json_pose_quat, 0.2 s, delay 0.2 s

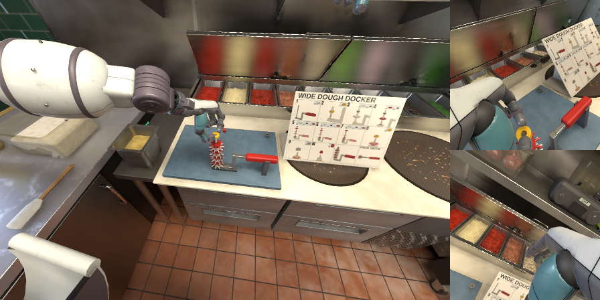R 682 -125 1461, 0 0 -100, 100 0 0, 119, tips 21 -14 152, 30 130 154, 6 130 155. L 559 156 1112, -4 -32 -95, -97 25 -4, 9, tips 24 -36 134, 27 -75 136, 9 -56 79. Base. Head 14 48. Camera 157 19 1499, 65 17 -74, 25 -97 0
{"right": {"position": [0.682, -0.125, 1.461], "rotation": [0.002, -0.707, -0.707, 0.001], "gripper": 0.119, "thumb": [0.021, -0.014, 0.152], "index": [0.030, 0.130, 0.154], "middle": [0.006, 0.130, 0.155]}, "left": {"position": [0.559, 0.156, 1.112], "rotation": [0.116, 0.601, -0.783, 0.114], "gripper": 0.009, "thumb": [0.024, -0.036, 0.134], "index": [0.027, -0.075, 0.136], "middle": [0.009, -0.056, 0.079]}, "base": [0.000, 0.000, 0.000], "head": [0.253, 0.833]}

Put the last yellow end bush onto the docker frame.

{"left": {"position": [0.564, 0.156, 1.101], "gripper": 0.000, "thumb": [0.025, -0.040, 0.132], "index": [0.028, -0.069, 0.134], "middle": [0.009, -0.056, 0.080]}, "head": [0.252, 0.830]}
